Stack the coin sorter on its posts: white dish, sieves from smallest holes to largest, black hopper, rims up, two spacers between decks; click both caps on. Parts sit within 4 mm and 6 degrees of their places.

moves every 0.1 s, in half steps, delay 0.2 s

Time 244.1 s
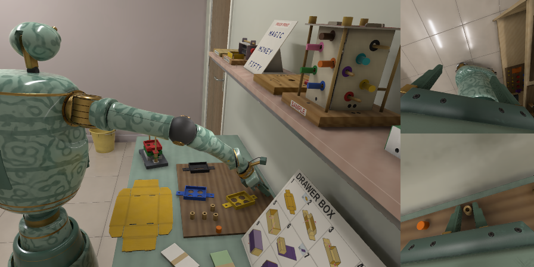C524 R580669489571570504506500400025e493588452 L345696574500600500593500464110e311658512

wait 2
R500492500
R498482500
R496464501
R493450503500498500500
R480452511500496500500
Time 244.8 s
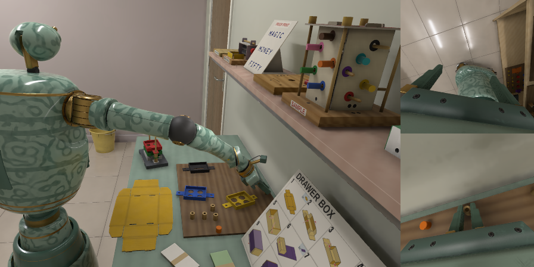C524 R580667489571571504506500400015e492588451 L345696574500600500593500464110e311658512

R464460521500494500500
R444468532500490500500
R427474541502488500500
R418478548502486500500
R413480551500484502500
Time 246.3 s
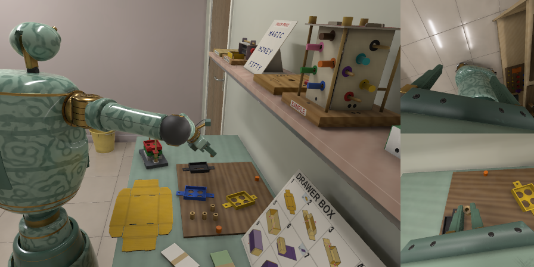C524 R523643522565570528540500408015e489582437 L345696574500600500593500464110e311658512

R411478551500484500500
R411478551500484500500
R411478551500484500500
R411478551500484500500e511496575
R411478553500484502500e507492582
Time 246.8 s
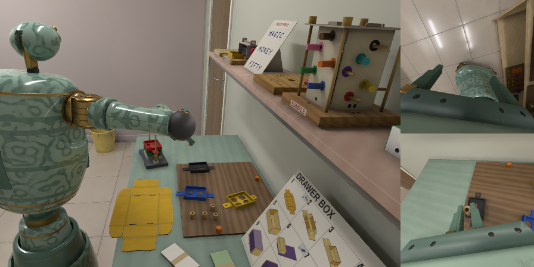C524 R496637537559570539555500416015e492583449 L345696574500600500593500464110e311658512

R411476553500484502500e502490587
R411478551500484500500
R411478551500484500500
R411478551500482500500
R411478551502482500500
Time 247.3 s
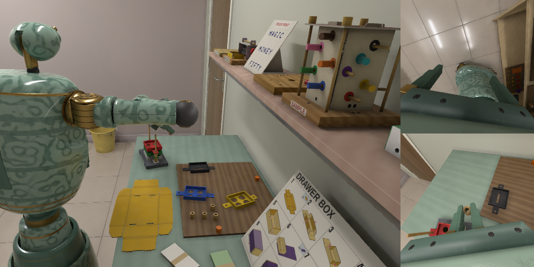C524 R471631552553571547567500425015e494581472 L345696574500600500593500464110e311658512

R411478549502484500500
R416480548500486500500e466478588
R427488541500488502500
R440498533500488502500
R460508520
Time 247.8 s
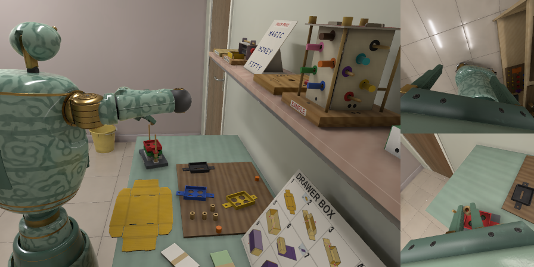C524 R447625565545570555577500436015e487577498 L345696574500600500593500464110e311658512

R480512511500496500500
R491510503
R498504500
hold
hold
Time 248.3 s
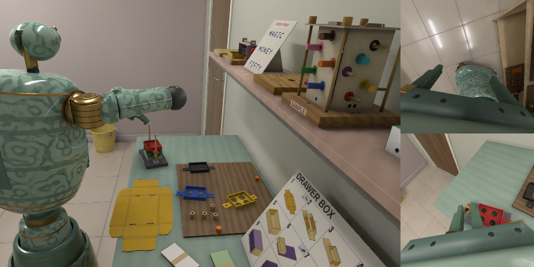C524 R440627569542571557580500440015e482578507 L345696574500600500593500464110e311658512

R507502507
R514502516
R515502521502498500500
R513504520
R508506513
R503508505
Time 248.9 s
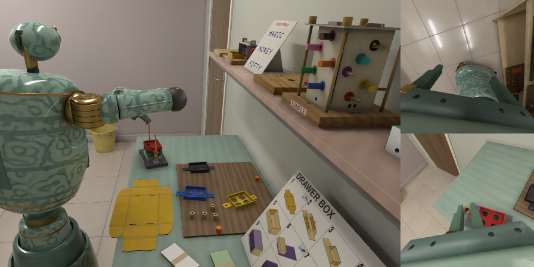C524 R442628573542571557580500441015e482579506 L345696574500600500593500464110e311658512

R500510500
R500512498
hold
R500502500
hold
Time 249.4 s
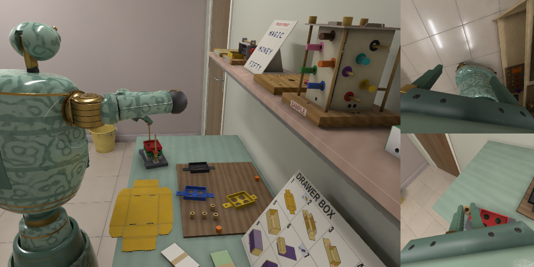C524 R443631574542570558581501441015e483581506 L345696574500600500593500464110e311658512

hold
R498514500
R498530500
R500550500
R500566498
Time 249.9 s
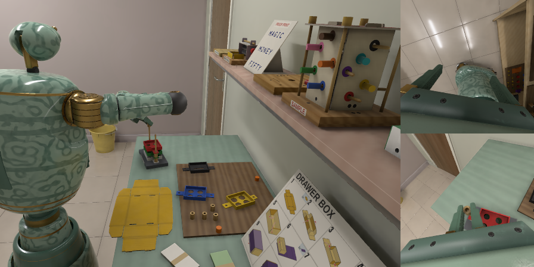C524 R443634574542570557581501441015e483582506 L345696574500600500593500464110e311658512

R500570498
R498562500
R498544500
R498528498500500500510
R498514500500500500505
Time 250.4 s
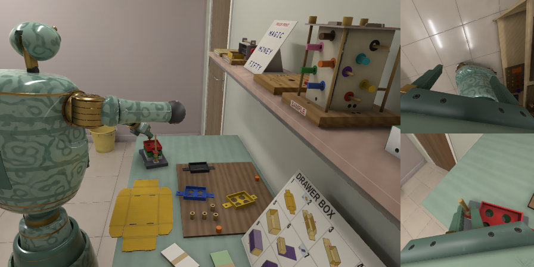C524 R443650574542570558581501441015e481592507 L345696574500600500593500464110e311658512

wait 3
R500498500
hold
hold
R495486491
R488474484500500500503
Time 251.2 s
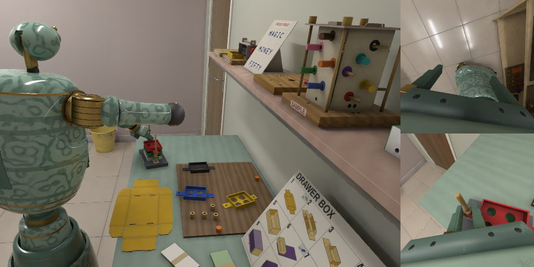C524 R443653575542570558581501441020e481594507 L345696574500600500593500464110e311658512

R484462475
R483454467500502500500
R500454464500506500500
R520458465498510500500
R544458464498514500500e521464469
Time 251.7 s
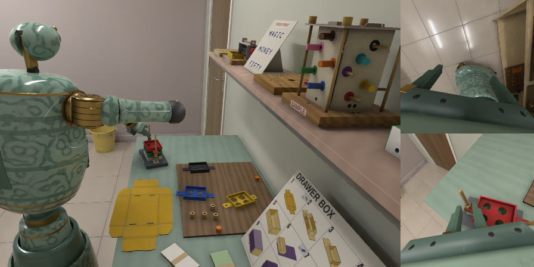C524 R440645569542570558580501441023e481591507 L345696574500600500593500464110e311658512

R563456461500520500500
R576454457500522500500
R580454456500524500500
R582452456500524498500
R582450456498524498503
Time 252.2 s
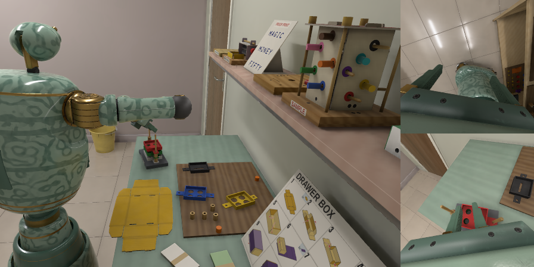C524 R453633559549571551571501430023e488583495 L345696574500600500593500464110e311658512

R582452454498524500500
R582452452500526500500
R581458448500526500500
R580466444500526498500
R577478435500528498500
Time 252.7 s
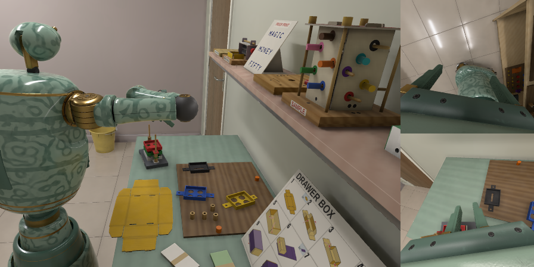C524 R476620547560571538553501415026e494577474 L345696574500600500593500464110e311658512

R572490426500528500503
R565504421498528500500
R559516418498528498504
R551530417500528498500
R542540413500526500500
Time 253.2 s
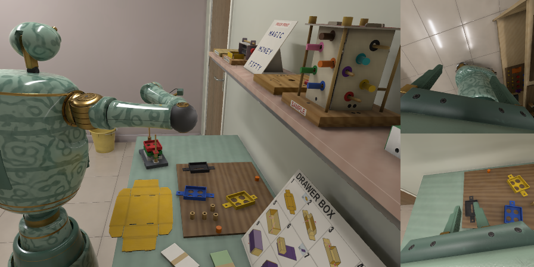C524 R496616528567571522530501405029e493578452 L345696574500600500593500464110e311658512

R536546414500526500500
R531550416500524500504
R529552418498524500500e471512439 Le498500500
R529552416498524500500
R529552418500524500500
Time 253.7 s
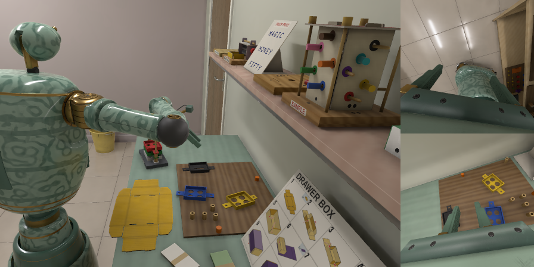C524 R508627505571571505506501400034e487581432 L345696574500600500593500464110e311658512

R529552416500522500503
R529552416500522500500
R529552418500524500500e473502463
R529552419500524500500e476504470
R529550421500522500500e479504477
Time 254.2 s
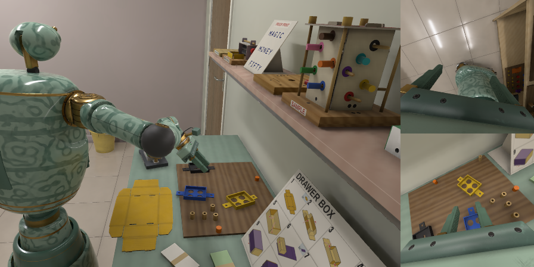C524 R516642482570571489484501401037e478582418 L345696574500600500593500464110e311658512

R523550433500518500500
R516546448500514500503
R509536469498508500500
R504526486
R501516496500502500500
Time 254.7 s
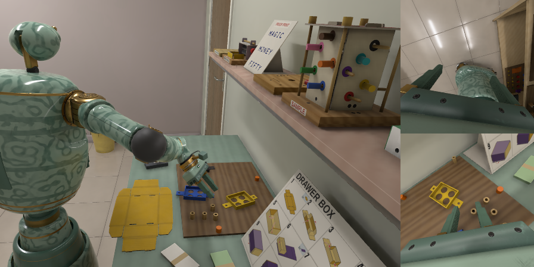C524 R523656462567571476465501406041e474583413 L345696573500600500593500464110e310658513

hold
R500502500
R500500500
hold
hold
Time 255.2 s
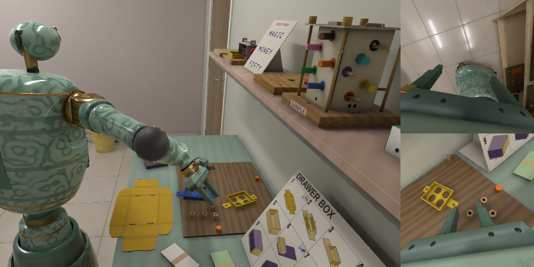C524 R524660460566570474463500407040e475583414 L345696574500600500593500464110e310658513

R498510500500500500491
R498520498500498500487
R500528498
R500532500e519494523
R500526500e520492527
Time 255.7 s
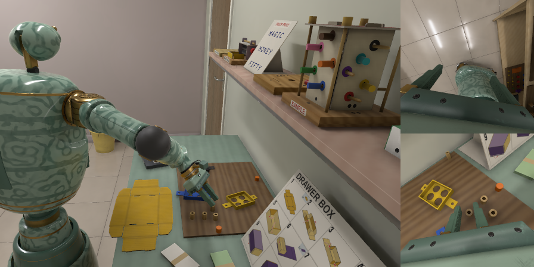C524 R524663460566570475464500407027e476583415 L345696574500600500593500464110e310658513

R500518500e513494518
hold
R498502498
hold
R500500500500500502472
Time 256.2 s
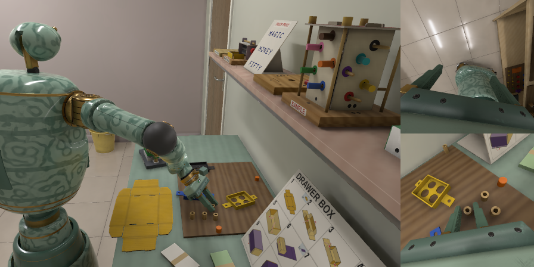C524 R524669460566570475464500407027e480582420 L345696574500600500593500464110e311658512

hold
hold
hold
hold
hold
hold
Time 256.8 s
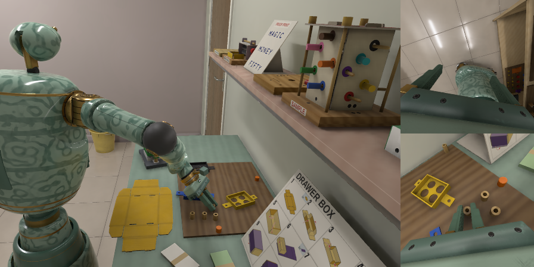C524 R524669460566571475464500407016e480581420 L345696574500600500593500464110e311658512

hold
R498490500
R498480500
R500464502
R498450510
R494450525500498498500
R489456543500494498500
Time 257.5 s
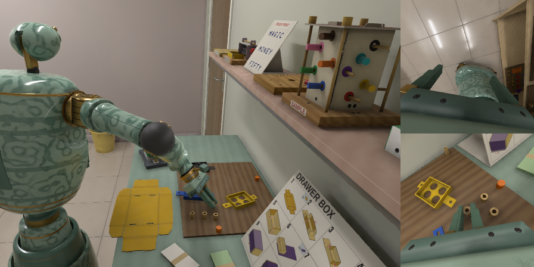C524 R524665461566571475464500407016e478581418 L345696574500600500593500464110e311658512

R483464568500490500500
R478470586500490500500
R475472595500488500500
R472472599500488500500
R468470598500488500500
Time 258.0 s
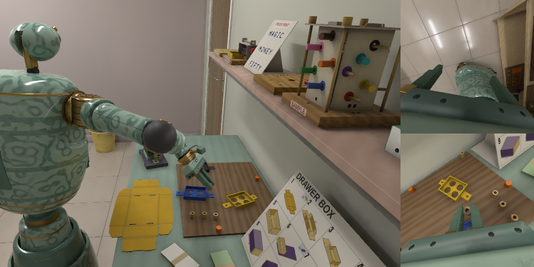C524 R520653475568571479470500405016e481580422 L345696574500600500593500464110e311658512

R463470595500486500500
R455470592500486500500
R450468587500486500500
R441468582500486500500e521494584
R433468577500486500500e514492589
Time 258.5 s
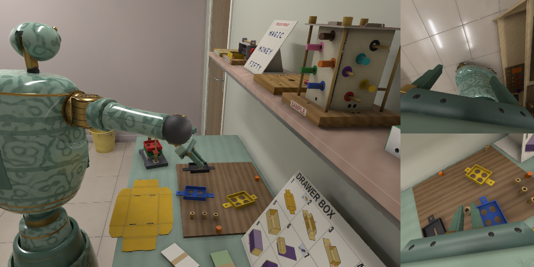C524 R510645502570571488483500402016e491583442 L345696574500600500593500464110e311658512

R426466569500486500500e511488587
R420470560500486500500
R415468553500488500500
R409470549500488502500
R408470546500488502500e477448608
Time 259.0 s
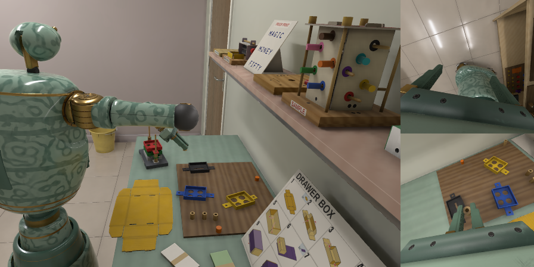C524 R491636522571570498496500400016e494580467 L345696574500600500593500464110e311658512

R408472544500488500500e464430612
R408472542500488500500
R411474541500488502500
R423482537500490502500
R437492531500492502500
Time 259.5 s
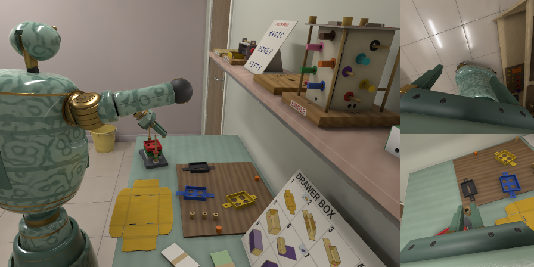C524 R466628535571570506508500400016e486565497 L345696574500600500593500464110e310658513

R458504520500494502500
R478512509
R491512503
hold
R500500500
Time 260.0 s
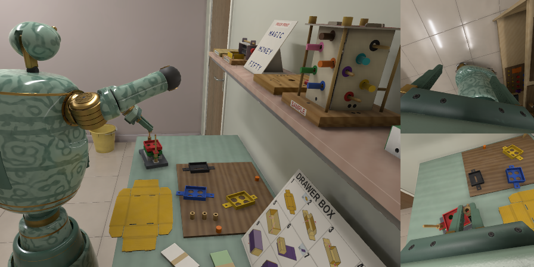C524 R452627542570570510515500401016e476560512 L345696574500600500593500464110e310658513

hold
hold
R512500502e512514490
R524500504
R528502502
R526504502502500500500
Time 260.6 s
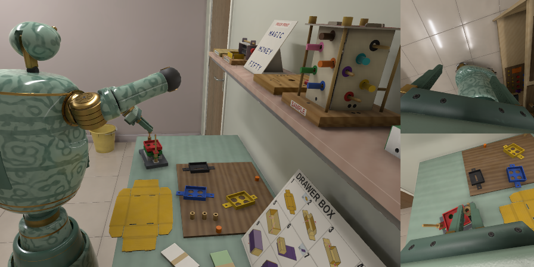C524 R452628543570571510515500401016e477562511 L345696574500600500593500464110e310658513

R516506501
R508508499
R502510500
R498512500
R498508500
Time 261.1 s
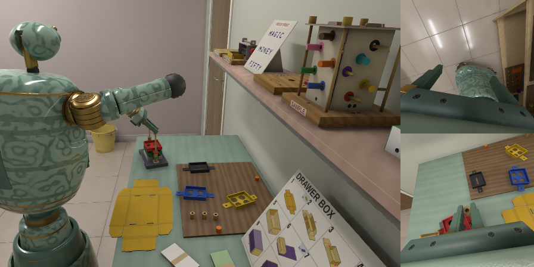C524 R458629543570571511515500401016e481566507 L345696574500600500593500464110e310658513

R500504500
hold
hold
R500514500
R500532500
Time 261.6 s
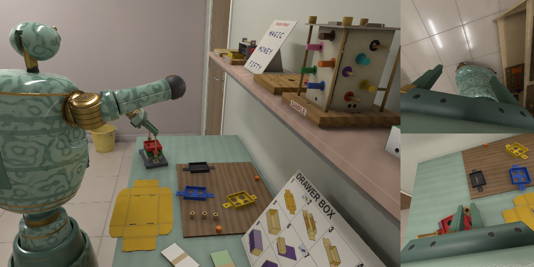C524 R458631543570571511515500401016e481567507 L345696574500600500593500464110e310658513

R500552500
R500566500e501558508
R500568500e501564504
R500562500e500556502
R500544500e498540500
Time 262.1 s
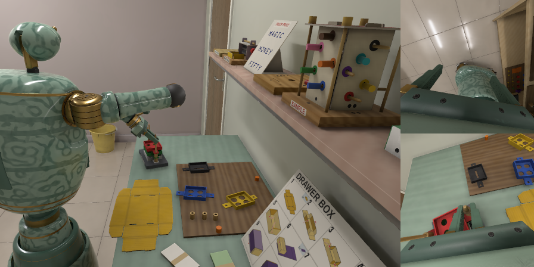C524 R458644543570571511515500401016e481576509 L345696574500600500593500464110e310658513

R500528500500500500510
R500512498500500500505
hold
hold
hold
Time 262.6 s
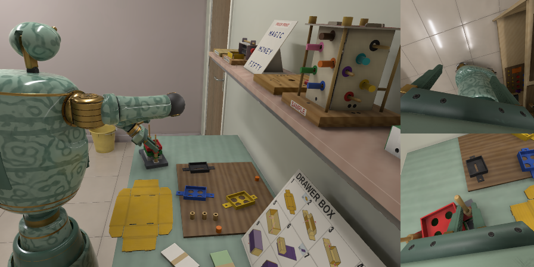C524 R458653543570571511515500401020e480585509 L345696574500600500593500464110e310658513

hold
hold
R490486498
R480472497500500500503
R469462493
R463458488500502500500
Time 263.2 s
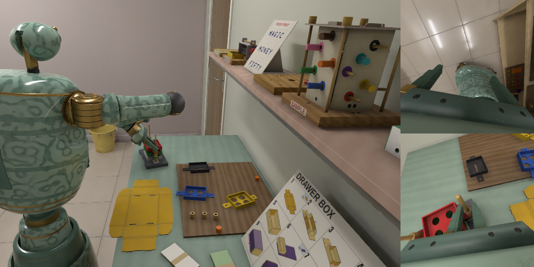C524 R457651543570571511515500401020e480584510 L345696574500600500593500464110e310658513

R475466482500508500500
R490476476500514500504
R503488466500520500500
R515496456498526500500
R521500447498532500500
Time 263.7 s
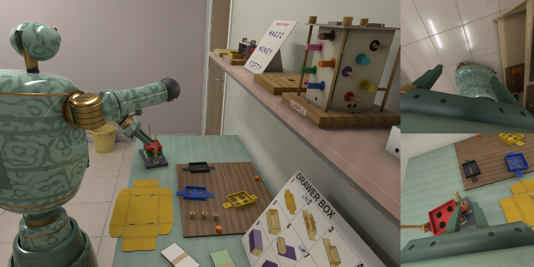C524 R451642538571571506508501400027e475572516 L345696574500600500593500464110e310658513

R521500443500536500505e518490478
R523498441500536500500
R523500441500536500503
R525500441500536500500
R525500443498536500505
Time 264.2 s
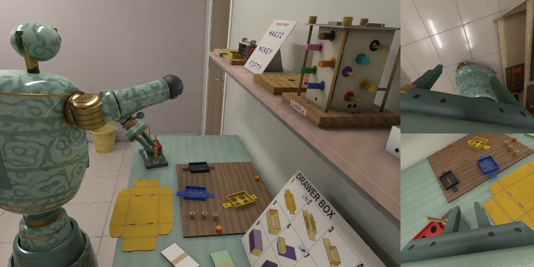C524 R457642523569571484477501403036e478568511 L345696574500600500593500464110e311658512

R528502448498536500500
R530504450500536500505
R534506453500534500500
R535506455500534500507
R539508460500536500500e526512435
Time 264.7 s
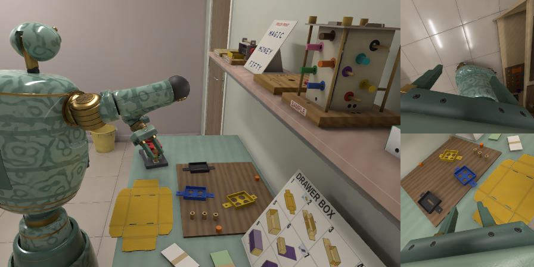C524 R465643508559571461445501416045e485566500 L345696574500600500593500464110e311658512

R542510462498536500508e525518433
R546512465498534500500e520520434
R546514467500534500509e516526434
R547514471500534498500e514528435
R551514472500534498508
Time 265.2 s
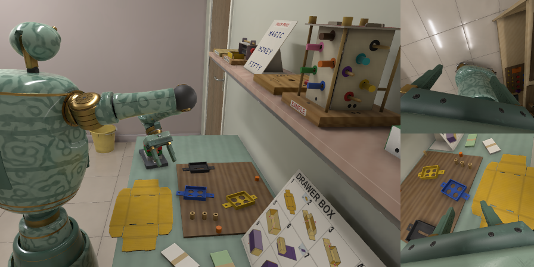C524 R477646498543571443420500440069e492570481 L345696574500600500593500464110e310658513

R551516472500536500500
R551514474500536500509e503520454
R551514474500534498500e500524462
R551516474500534498508 Le502498498
R551516474500534498500
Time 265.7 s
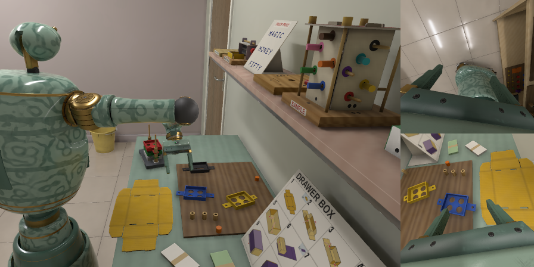C524 R491650490521571432404500470086e494577466 L345696574500600500593500464110e311658512

R548518475500532500506
R540518480500526500500
R531522483500520498500
R520524489500512498500
R511524496500506500500
